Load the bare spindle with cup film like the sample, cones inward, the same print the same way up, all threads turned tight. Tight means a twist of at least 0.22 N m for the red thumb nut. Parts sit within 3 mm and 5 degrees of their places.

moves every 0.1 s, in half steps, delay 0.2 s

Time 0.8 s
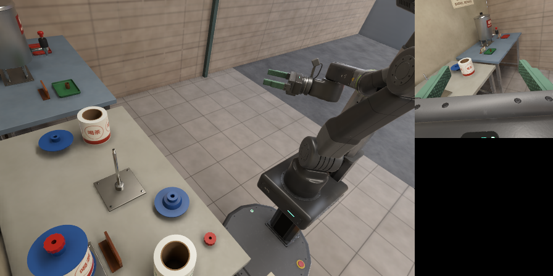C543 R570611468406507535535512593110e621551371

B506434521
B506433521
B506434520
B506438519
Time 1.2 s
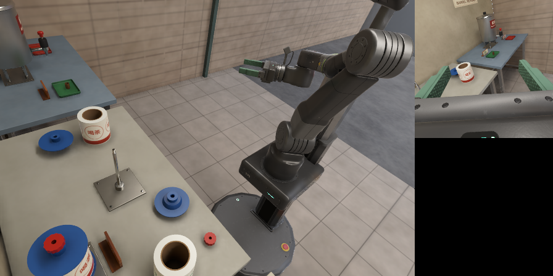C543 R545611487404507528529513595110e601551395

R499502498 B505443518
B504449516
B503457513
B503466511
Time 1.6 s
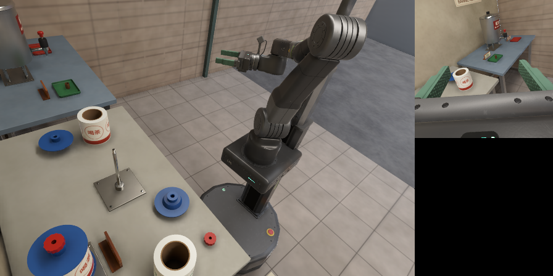C543 R524612501403507523524513596110e585551412

B502476508
B501486504
hold
hold
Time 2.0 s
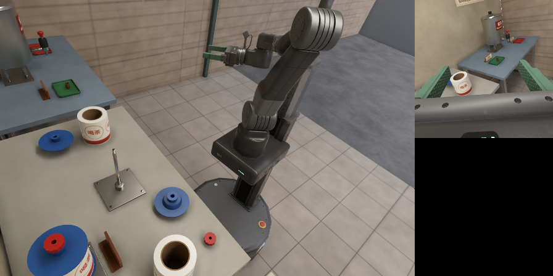C543 R514612507402507520521513597110e578551419

hold
hold
hold
R495516479503494497500
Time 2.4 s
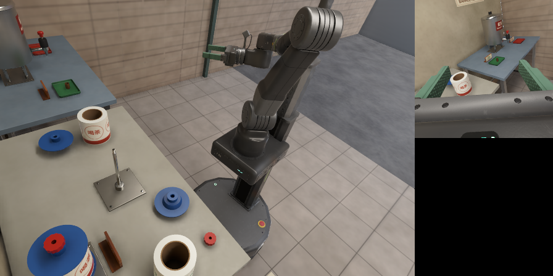C543 R515611507402507521521512597110e578551419

R491530454505486493494
R487544431506478489500
R484554417509474486490
R482560410512470485500
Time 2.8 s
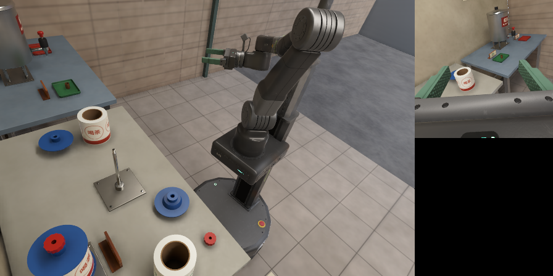C543 R513615500401510514515510598110e579551419

R483562408510470484495
R483562406510470484500
R483562406510470484496
R485562407510468484500
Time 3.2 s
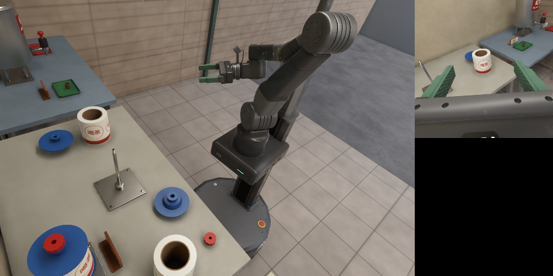C543 R509628481402520494494501600095e587552419

R485562409510468484496
R485562409510470484500
R485562409510470484496
R485562409512470485500
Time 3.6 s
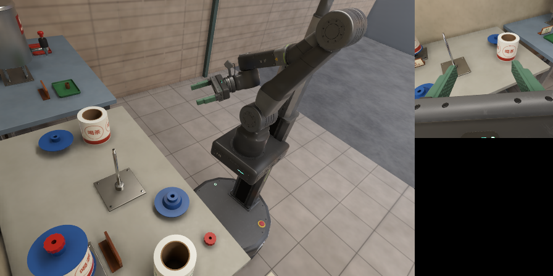C543 R506641461409532474471495596087e599551428

R485562409512470485496
R485564409510470484500
R485564409510470484497
R485564409510470484500
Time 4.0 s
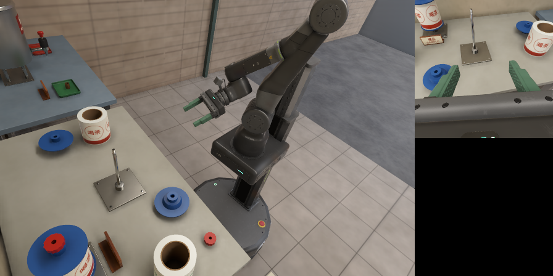C543 R503655438423546457448492585079e591545453

R486562410510470484500
R486562410510470484500
R486562410510470484500
R486562410510470484500
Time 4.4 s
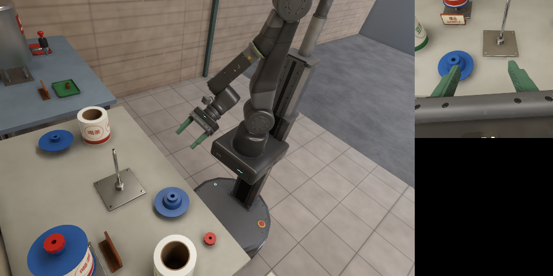C543 R501667421437557447431492572076e570544458

R488562412510470484497
R489560415508470484500
R491556420507472486500
R493544438508478490500
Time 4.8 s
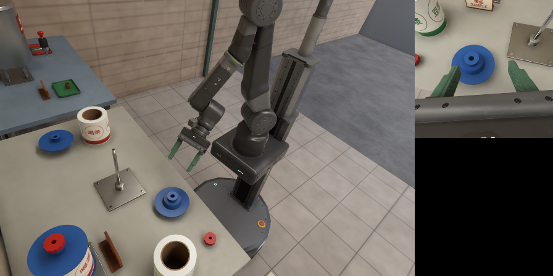C543 R498681400461569439414497552076e541550447

R496532458507486494500
R499516478
R500506494501498498500
hold
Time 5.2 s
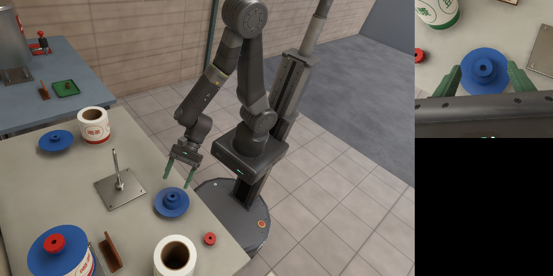C543 R496688390472573438409500541073e534554439

hold
hold
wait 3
R504504501
hold
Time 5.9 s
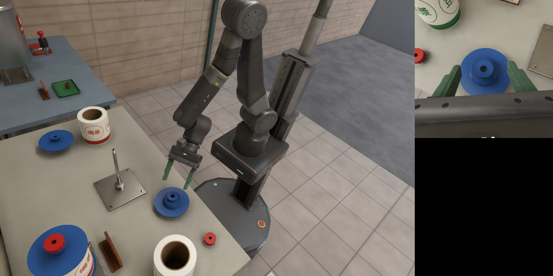C543 R496688390472573438409500541073e534554438

hold
hold
R499520491500500500495
R495540483500500500489
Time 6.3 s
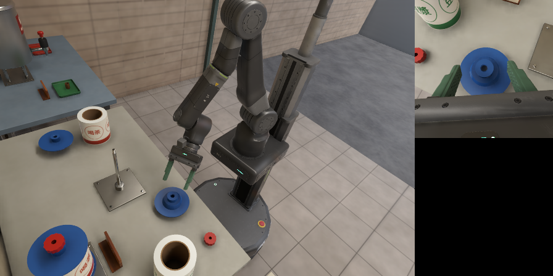C543 R497688390472573438409500541073e533554438

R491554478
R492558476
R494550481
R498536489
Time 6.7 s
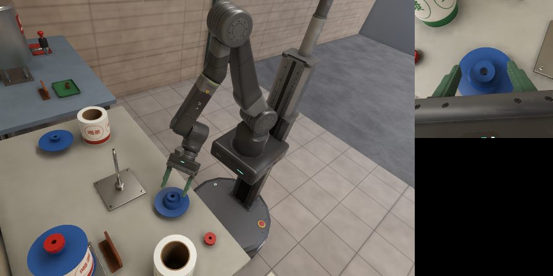C543 R495698385472574438409500541062e520562432

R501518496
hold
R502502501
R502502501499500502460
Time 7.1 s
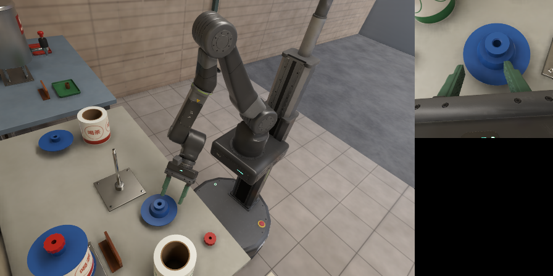C543 R494703384472573438409500541062e515567430

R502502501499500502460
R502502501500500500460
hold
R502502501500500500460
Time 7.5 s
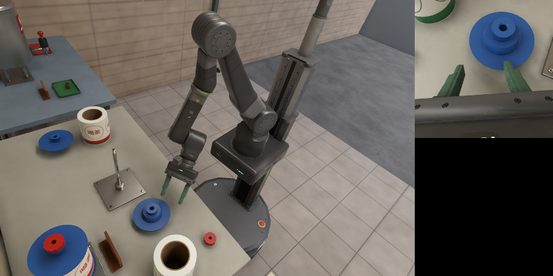C543 R494703384472573438409500541041e514567430

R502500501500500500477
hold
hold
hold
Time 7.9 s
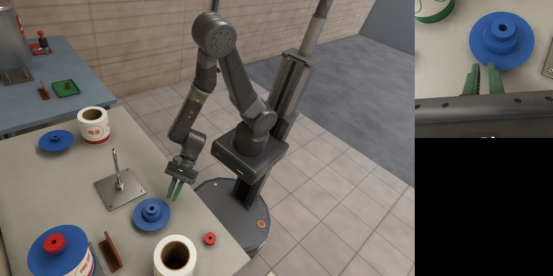C543 R494703384472573438409500541001e515567430

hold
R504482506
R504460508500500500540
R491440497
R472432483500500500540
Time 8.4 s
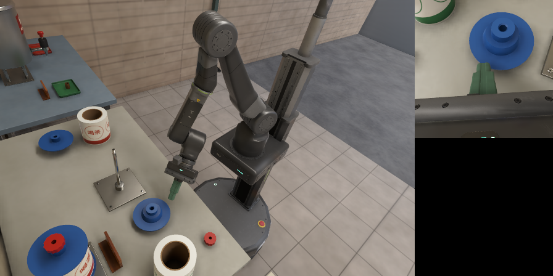C543 R494700384472573438409500541000e520563432

R453444470500500500540
R443466464500500500540
R449494466500500500540
R464512476500502500534
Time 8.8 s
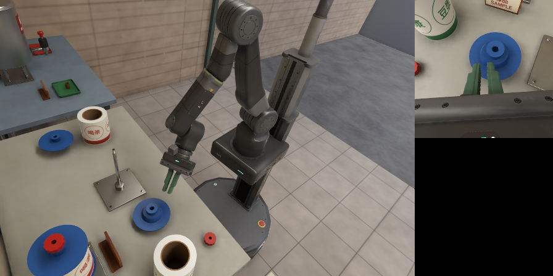C543 R489688381472573438409500541021e531556433

R483512489
hold
hold
hold
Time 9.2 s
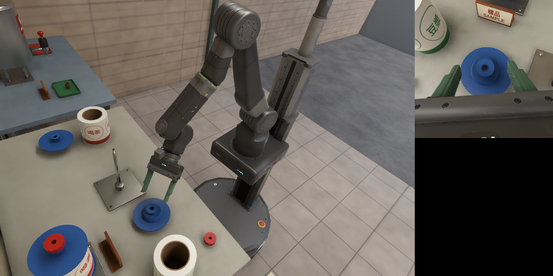C543 R480688375472573438409500541074e529559430

R498522493500500500495
R494540483500500500488
R491554478
R492556476
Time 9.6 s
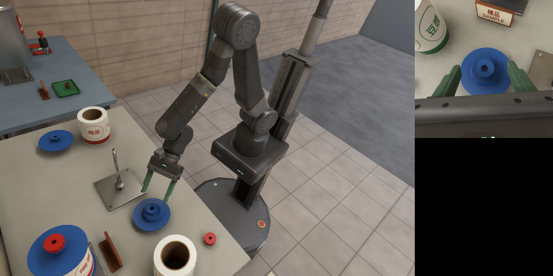C543 R480690375472573438409500541074e527560429

R494548483
R496534488
R500518496
hold
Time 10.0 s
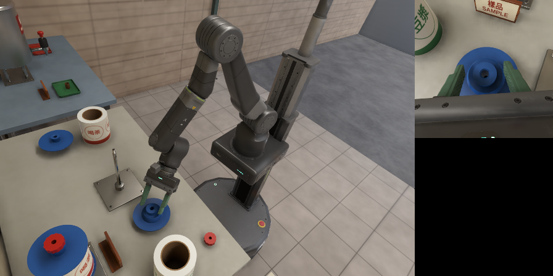C543 R478702370472573438409500541062e516569422

hold
R502502501499500502460
R502502501500500500460
R502502501500500500460
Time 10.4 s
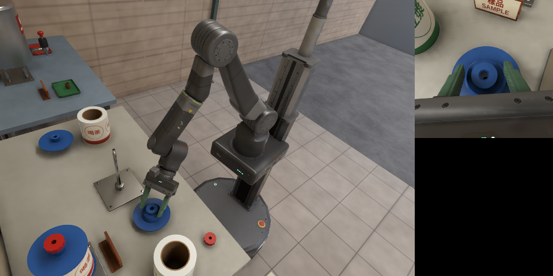C543 R477703369472573438409500541062e515570422

R502500501500500500460
R504502501500500500490
R502502501500500500490
R502502501500500500490
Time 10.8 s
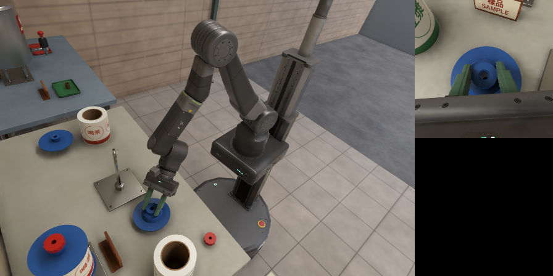C543 R477703369472573438409500541039e515570422

hold
hold
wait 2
R502478501
R499454502
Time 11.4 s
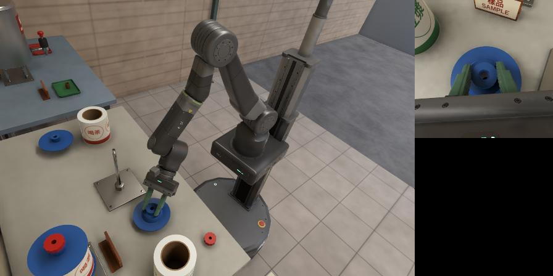C543 R477703369472573438409500541039e515570422

R495430507499502502500
R490414511499506502500
R484406515500510500500
R479404518500512500500
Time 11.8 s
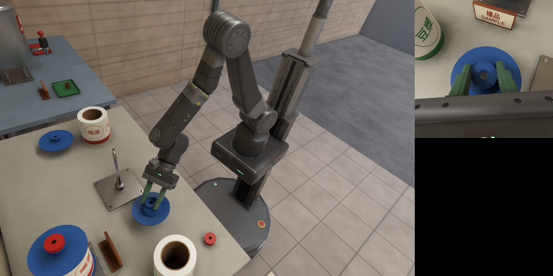C543 R476692370471573438409500542039e523564425

R473404520500514500500
R472404524500514500500
R472406524500514500500
R472406524499516502500
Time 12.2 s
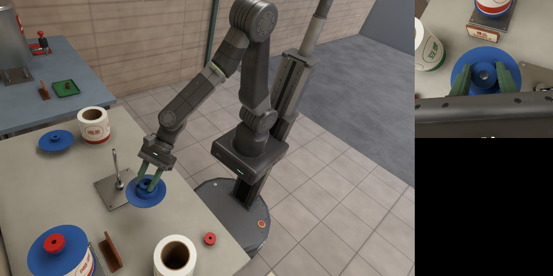C543 R471670374466573441413501550039e539553433

R473408522499516502500
R475414521500514500500
R481432516500510500500
R485454512500506500500
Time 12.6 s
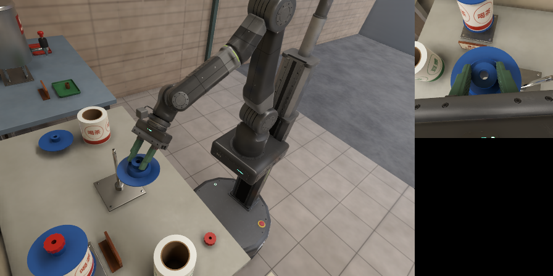C543 R465650379460573445419500559039e552548441

R493478506500504500500
R499494502
hold
hold
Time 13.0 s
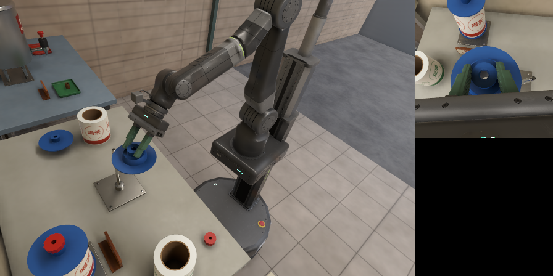C543 R462641381458573447422501562039e557546445

R482502515
R460504534
R436506551
R427506560
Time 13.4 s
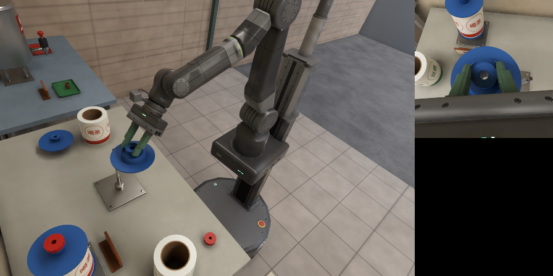C543 R460641383458573447422500562039e556546445

R427508560
R438512552501500503500
R465520532
R490528511
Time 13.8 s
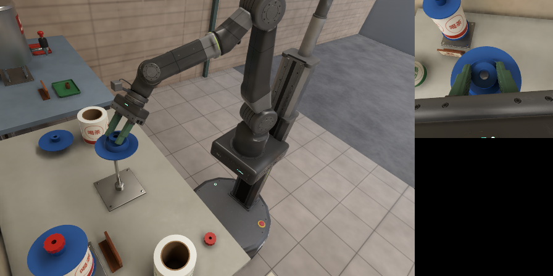C543 R444643395458573446422501562039e547549445

R502530501
R504534501
R502546501
R502562501
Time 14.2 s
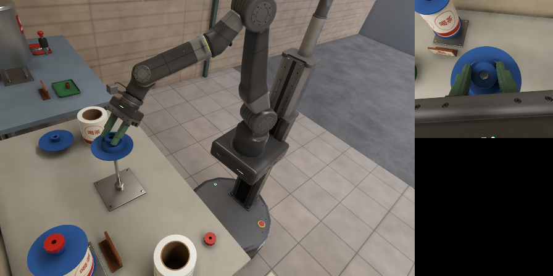C543 R441650398457573447422500562039e540551444

R502582501
R502594501
R502600501
R502600501
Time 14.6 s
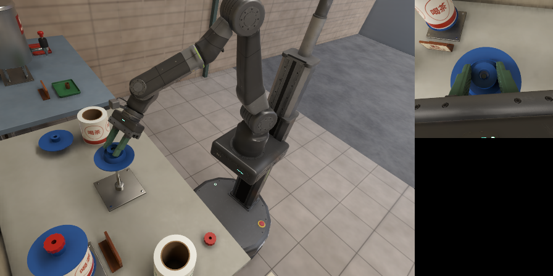C543 R441664398457573447422500562039e533554442

R503598499
R502592501
R502574501
R502552501
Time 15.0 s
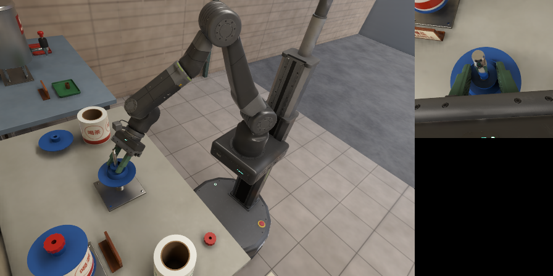C543 R441685398457573447422500562039e518562439

R502530501
R502514501500500500522
hold
hold
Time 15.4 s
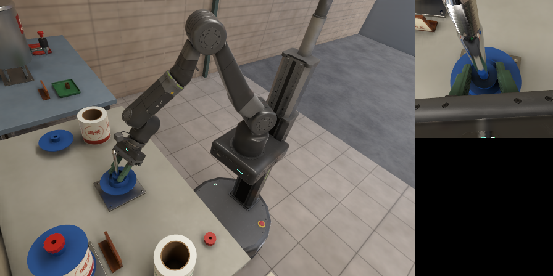C543 R441695398457573447422500563039e509569438

hold
hold
R504502500
hold
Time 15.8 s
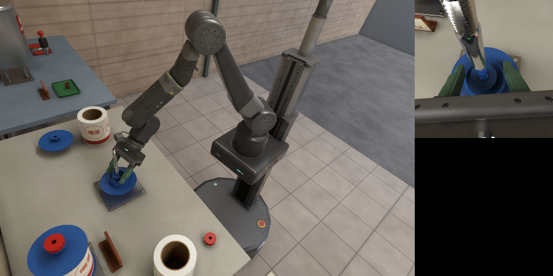C543 R441696398457573447422500563061e509569438

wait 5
R503498499
hold
hold
R504502501
R505498504
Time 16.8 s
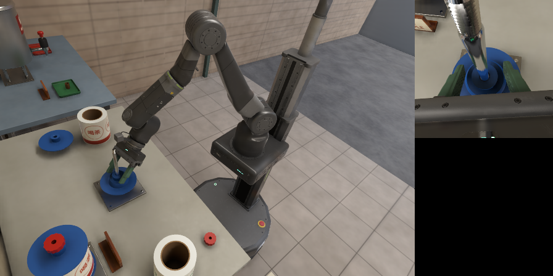C543 R441695398457573447422500563061e509569438

R514484514
R522466527
R528448546500502500500
R524442562500504500497
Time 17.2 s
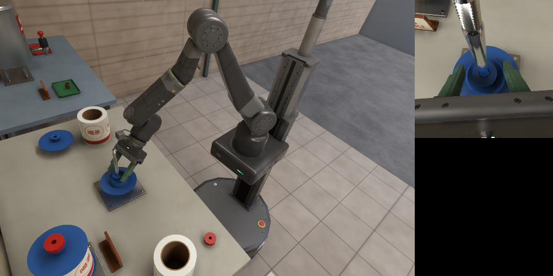C543 R443692401457573447422500563061e513566440

R495456577499510497500
R464474587500514496500
R443486590500518496497
R439488590500520496494
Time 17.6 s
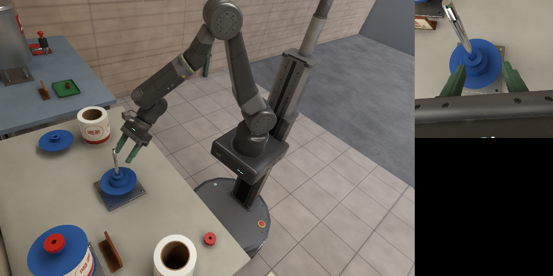C543 R442682417455574449426501568058e520560448

R441490591500520496500
R441490591500520496497
R441490591500520496500
R439490590500520496500
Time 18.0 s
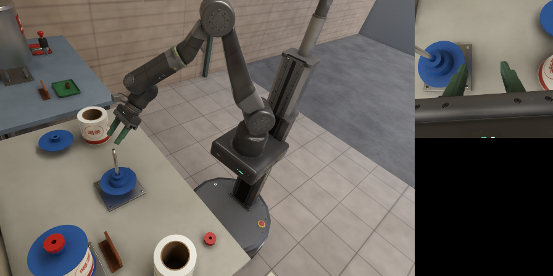C543 R430679434451575455436504576049e517561454

R441492591500520496500
R441492591501520496497
R441496591501518496500
R440498589500518496500
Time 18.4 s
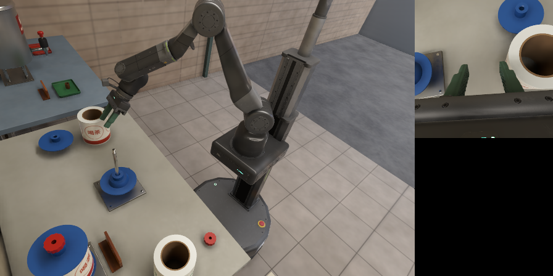C543 R415677457448577463449507586046e510566463

R442500587499520497500
R445502584499520497500
R458502568501514498500
R470504547501510498500
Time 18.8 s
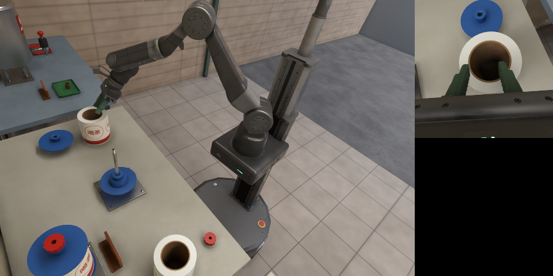C543 R403677474446578469460509591046e505571468

R487502523
R497500508
hold
hold
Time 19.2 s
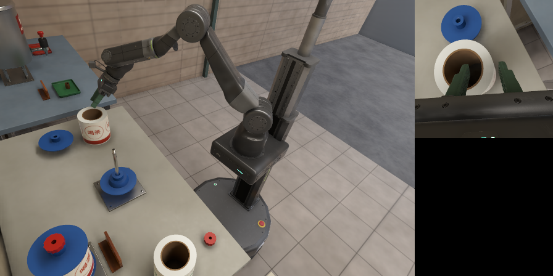C543 R398677482445579472466510594046e500575472

hold
hold
R503500497
hold
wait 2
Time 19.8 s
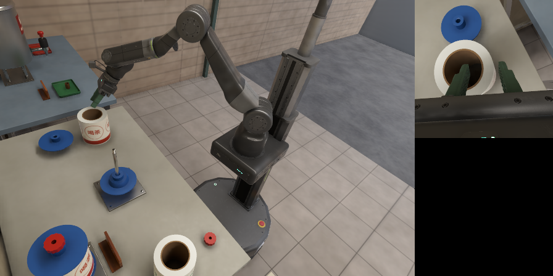C543 R398677482445579472466510594046e500575472

R495518496
R488536493
R486544493
R489540494
R491536497
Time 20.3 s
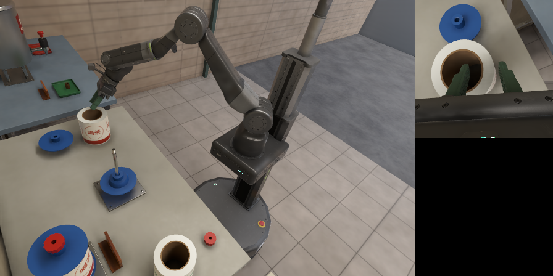C543 R396681481445579472466510594046e498578472

R492532497
R496518499
R503506499
hold
